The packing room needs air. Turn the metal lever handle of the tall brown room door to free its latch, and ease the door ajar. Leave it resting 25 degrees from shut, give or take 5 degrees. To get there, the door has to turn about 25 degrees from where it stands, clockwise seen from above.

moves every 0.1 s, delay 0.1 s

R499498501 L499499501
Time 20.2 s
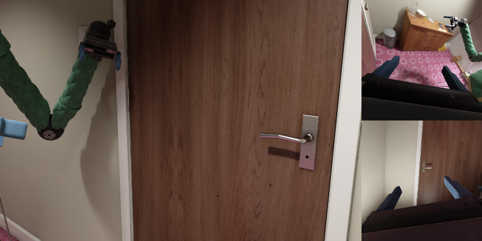C513 R439532366579533552439529574110e280561348 L434518542518548414410474466110e357592626

R502499504499499500500 L498499500
R507500509498498499500 L497500498
R517501518495496498500 L496502494499501501500
R528502528492493496500 L495505490499503502500
R534502534490492496500 L494507486499503502500
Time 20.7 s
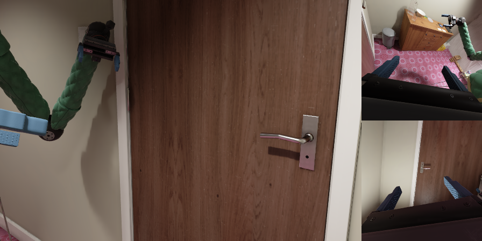C513 R445533372577535554436534569110e284560346 L433519540516547413410472468110e357592626

R536501536490492496500 L493507484499503502500
R535500536490492495500 L491507483499503502500
R535500536490491495500 L490508483498504502500e499507485
R534499536490491496500 L491508483498504502500
R534499535490492496460 L492507483499503502500
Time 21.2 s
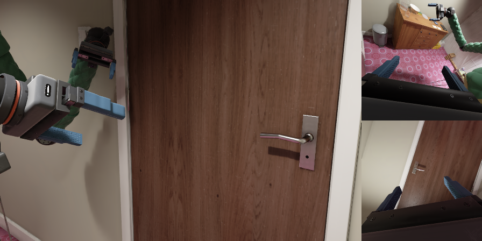C513 R466535390570540559430551550110e307553333 L429524531508546411409468475110e356595620

R534499534490492496460 L492506485499503502500
R531499532491493496460e551472485 L494505489499502502500
R529498530492493496460e549466486 L495503492499502501500
R526498527493494496463e545475493 L496501496
R524498524493494497500e542495503 L497500498
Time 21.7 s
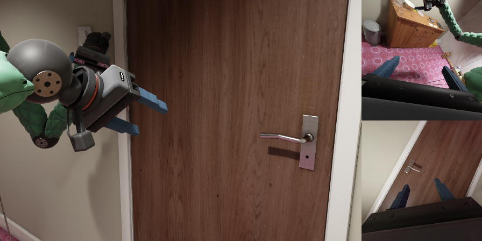C513 R487535408564546561428563528046e339535323 L426527523503545411409465479110e354597616

R523499524493494497500e542524519
R525498525493494497500e544545534 L498499500
R528499529492494496500e549551544
R531500531491493496500e551535540
R534500534491492496500e554517533
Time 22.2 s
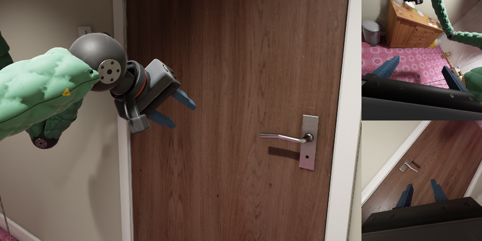C513 R500536421560551562429570512046e357549334 L426527523503545411409465479110e354598615

R534499534490492496500e553506529
R534501535490492496500e552504530
R535502535490492495500
R534503533490492495500
R534503533490492496500
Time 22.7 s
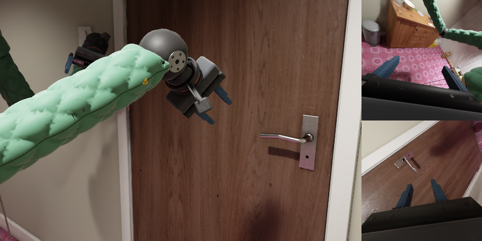C513 R521538439554558561435575487046e385554350 L426527523503545411409465479110e354598615

R534505534491492496500
R533508534491492496500
R533510534490492495500
R533512533489492495500
R531515532490492496500
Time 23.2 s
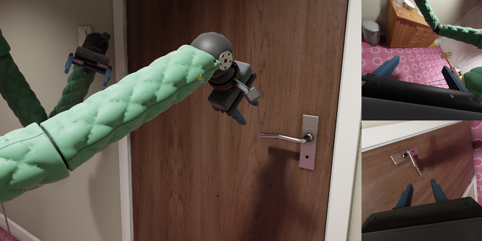C513 R541543457549565558444574463046e408552368 L426527523503545411409465479110e354598615

R527519531491493496500
R522522526492494496500
R519524523495496497500
R517526522
R515524520
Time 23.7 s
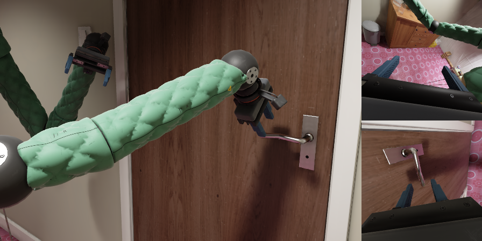C513 R556556472546571554454571447046e422550384 L426527523503545411409465479110e354598615

R512520517
R510517514
R508513511
R506509509
R504507507
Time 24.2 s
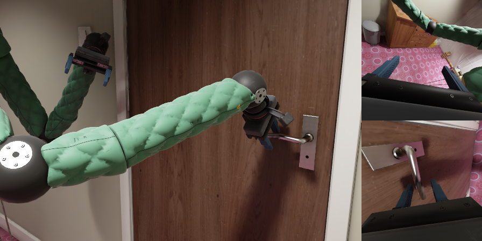C513 R563567480546570554454571447046e426553394 L426527523503545411409465479110e354598615

R502504504
hold
hold
R498498500499500500460
R499498500499500500460
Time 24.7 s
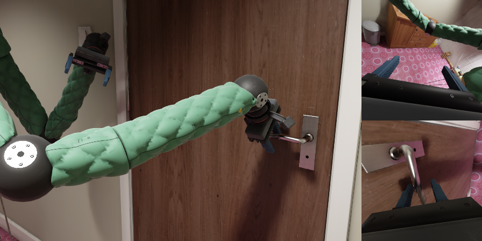C513 R564569481546571553454571447046e426553397 L426527523503545411409465479110e354598615

R499498501500500500460 L499499501
R499498501500500500464
Re504496503
hold
R499500500
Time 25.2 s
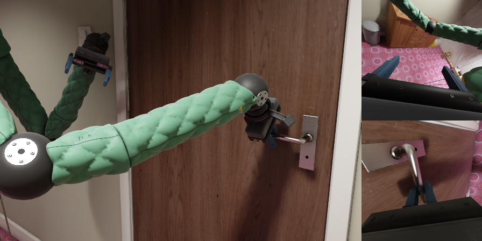C513 R564568481546571553454570446016e427552396 L426527523503545411409465479110e354598615

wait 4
L498498500
L498497500
hold
hold
R500503500498501496500
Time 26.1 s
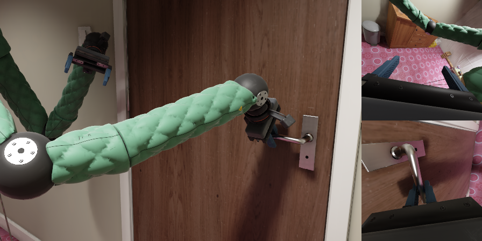C513 R564568481546571553454570446016e427552396 L426527523503545411409465479110e355598615

R501507499494501492500
R502510497491501488500
R503512496489501486500
R503513495489501486500
R504512495489501486500
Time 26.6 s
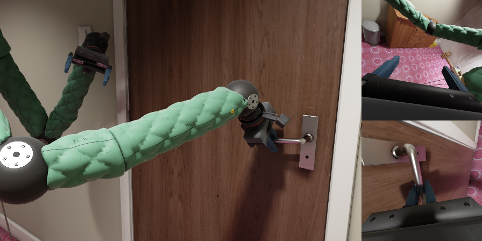C513 R565573480560568541468568434016e424555394 L426527523503545411409465479110e355598615

R505512494489501486500
R505511494489500487500
R505509494490500488500
R505507494492501490500
R501504494495501494500
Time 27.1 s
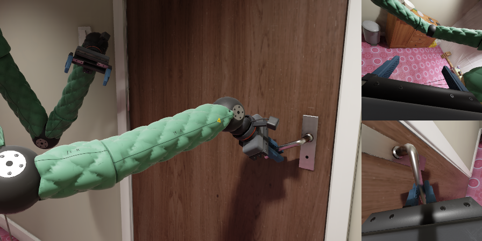C513 R568578478576559528484559421016e421558393 L426527523503545411409465479110e355598615

R497503492498502497500
R491501488499503499500
R485501484500504500500e491504491
R479500479502505502500e487505486
R473499476503506504500e484507483
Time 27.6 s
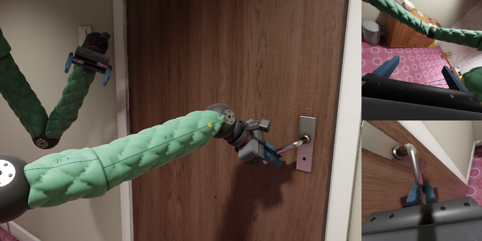C513 R565579473580555522484555418016e417561390 L426527523503545411409465479110e355598615

R467497475506507506500e481507480
R464495476509507509500e480505479
R463493479512507510500e480503480
R463492480513507511500
R461492481514508511500
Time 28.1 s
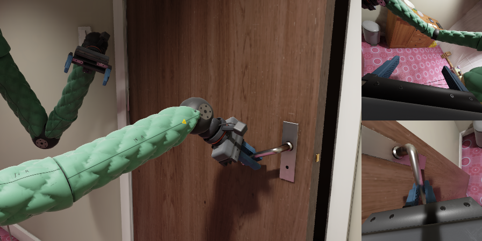C513 R544576459575563520464564432016e401564374 L426527523503545411409465479110e355598615

R461491481514508511500
R461491482514508510500e477503481
R462492483513508508500e477503481
R464493484511507507500e476504483
R467495485509507506500e477504486
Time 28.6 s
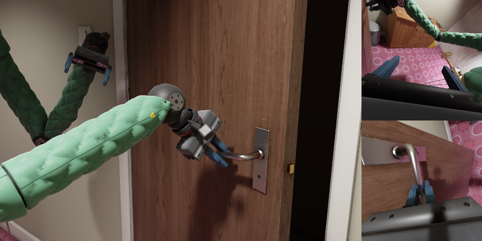C513 R522571449567570527445570454016e386565362 L426527523503545411409465479110e355598615

R471496488507507504500e479503489 L499499501
R475497490506506503500
R481498492505505503500
R485499494503504502500
R490500496503503501500
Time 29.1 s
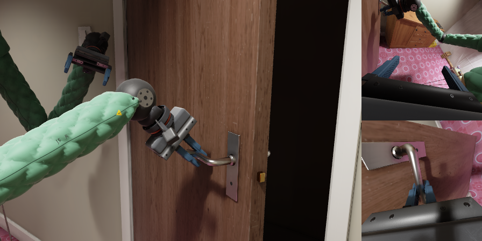C513 R509569444565571528438571467016e377566356 L426527523503545411409465479110e355598615

R494500498
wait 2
R500500500
hold
R499498501500500500500
hold
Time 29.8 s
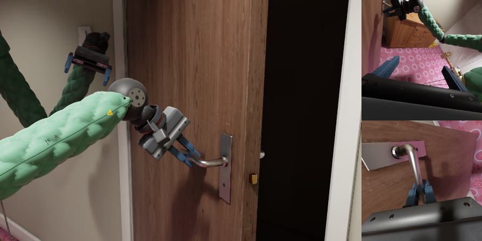C513 R506568443565570528437571469016e374566355 L426527523503545411409465479110e355598615

hold
hold
hold
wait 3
R499498501500500500520
hold
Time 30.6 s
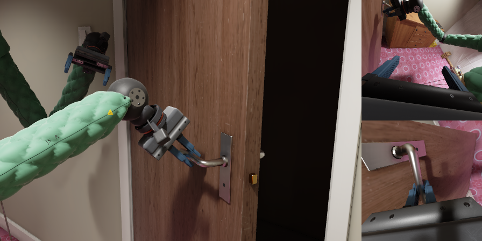C513 R506568443565570528437571469016e374566355 L426527523503545411409465479110e355598615

hold
hold
R498498501
R496496499501501500500
R493493496501501501540
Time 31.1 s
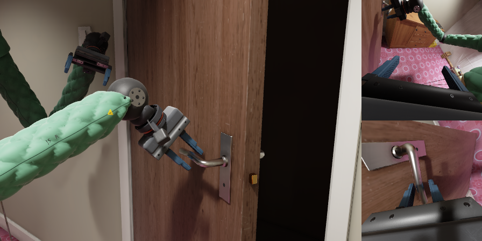C513 R506568443565570528437571469036e374566355 L426527523503545411409465479110e355598615

R484485493500501501540
R473476488500501500540
R466472485500500500540
R464472485500500500535
R464474486e481479475
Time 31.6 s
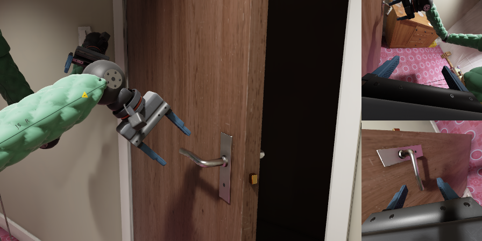C513 R493558437565571528436571470076e367561347 L426527523503545411409465479110e355598615

R464475485
R471479487
R480486492
R490492497
hold
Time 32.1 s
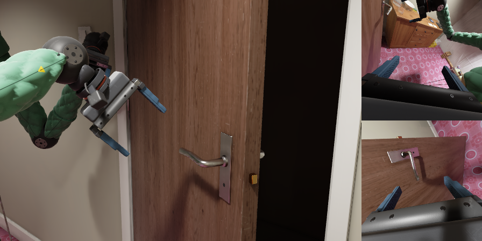C513 R478547431565571528436571471110e356549334 L426527523503545411409465479110e355598615

hold
hold
hold
R498498500
hold
hold
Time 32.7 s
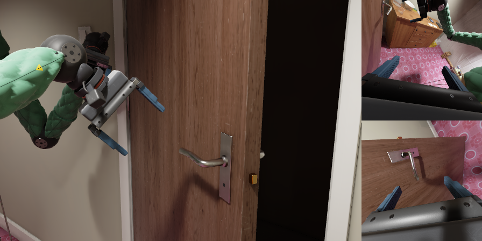C513 R478547430565571528436571471110e355549334 L426527523503545411409465479110e355598615

hold
hold
hold
hold
hold
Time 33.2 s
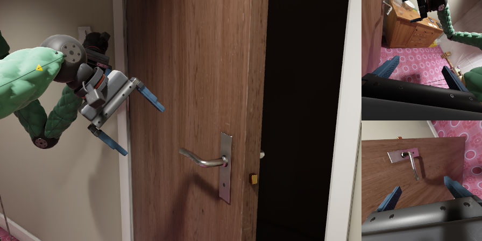C513 R478547430565571528436571471110e355549334 L426527523503545411409465479110e355598615

hold
hold
hold
hold
hold
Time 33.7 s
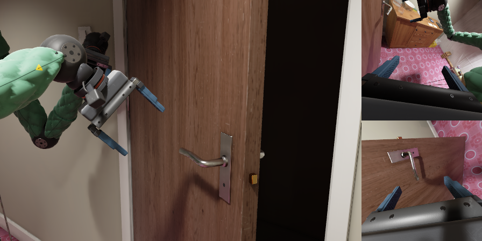C513 R478547430565571528436571471110e355549334 L426527523503545411409465479110e355598615

done
